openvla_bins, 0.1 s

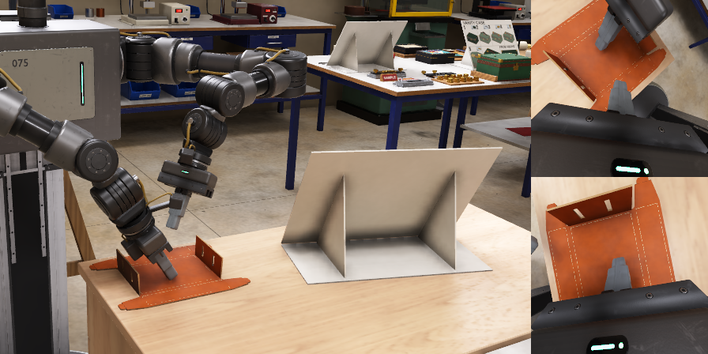R -188 187 1412, 39 75 53, 51 30 -81, 0. L -192 95 1487, -31 94 -13, -91 -25 32, 0. Base. Camera 1514, 6 -94 -32

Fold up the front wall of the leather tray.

128 128 128 128 128 128 0 118 127 133 127 155 138 0 128 128 128
